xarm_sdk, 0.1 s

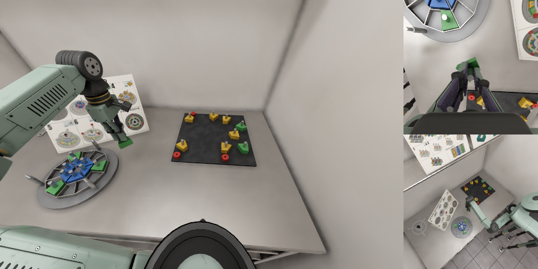R 621 299 154, 1 0 -100, 100 -3 1, 11. Base. Camera 239 -2 507, 73 -2 -68, -2 -100 0
arm.set_servo_cartesian([621.4, 299.3, 154.4, 179.5, 0.0, 88.5])
arm.set_gripper_position(78)
base.move(0.0, 0.0, 0.0)

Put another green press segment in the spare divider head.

arm.set_servo_cartesian([582.5, 340.1, 152.9, 180.0, 0.0, 89.9])
arm.set_gripper_position(48)
base.move(0.0, 0.1, 0.0)
